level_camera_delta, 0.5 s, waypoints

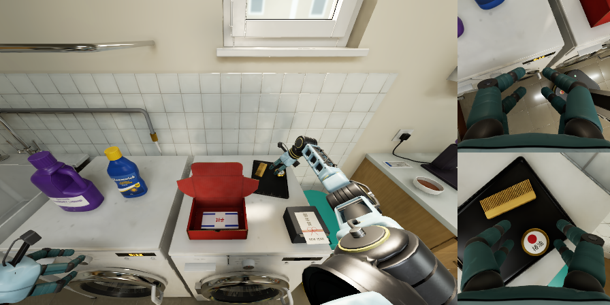R 274 572 621, -28 90 33, 77 0 64, 70, tips 19 -43 131, 19 43 131, -19 43 131, -19 -43 131. L -416 472 140, 17 85 50, 94 0 -33, 25, tips 19 21 131, 19 -21 131, -19 -21 131, -19 21 131. Base. Camera 622, 0 61 80, 100 0 0

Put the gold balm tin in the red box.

R504522502500500500477t500512500i500489500m500488500r500512500 L500500499500500500499t500500500i500500500m500500500r500500500 B500500500
